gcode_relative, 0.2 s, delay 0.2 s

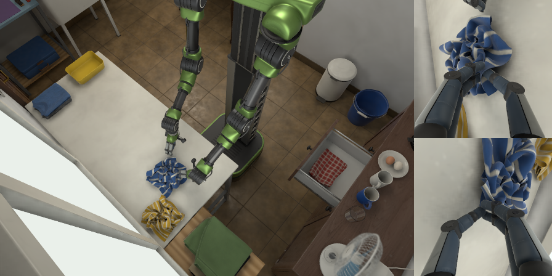R 513 -58 284, 57 23 -79, 73 29 61, 0, tips 0 -4 144, 12 5 146, -12 4 146. L 558 90 295, 29 -67 -68, -67 37 -65, 0, tips 0 7 147, 12 -5 149, -12 -4 148. Base. Camera 785 563 1827, -29 -31 -91, -68 73 -3

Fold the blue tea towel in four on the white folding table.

T1 G91 G1 X-4.2 Y-3.0 Z0.8
T2 G91 G1 X-2.1 Y-0.4 Z5.0
